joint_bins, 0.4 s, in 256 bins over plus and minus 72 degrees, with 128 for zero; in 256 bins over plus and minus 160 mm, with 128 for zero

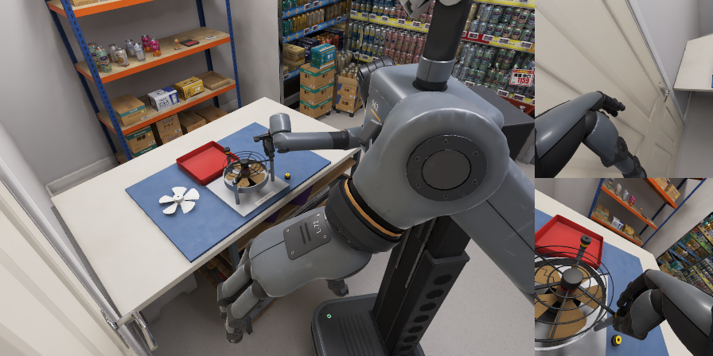R joints -22 22 0 122 -15 -95 82, 356 -458 164, 0 1 -100, 14 -99 -1, 18, tips 17 27 123, 25 60 125, 6 64 124, -13 40 67. L joints -5 88 50 121 94 -97 28, 430 416 615, 0 0 -100, -100 0 0, 96, tips 17 13 122, 29 -106 123, 6 -107 125, -18 -107 121. Torso joints 863. Base. Camera 459 602 946, -6 -76 -65, -99 12 -5

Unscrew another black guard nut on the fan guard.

100 158 138 138 175 188 70 2 129 139 125 127 123 126 128 123 126 128 128 125 128 129 127 128 128 129 128 255 128 128 128 128 128 128 128 128 128 128 128 128 129 128 128 128
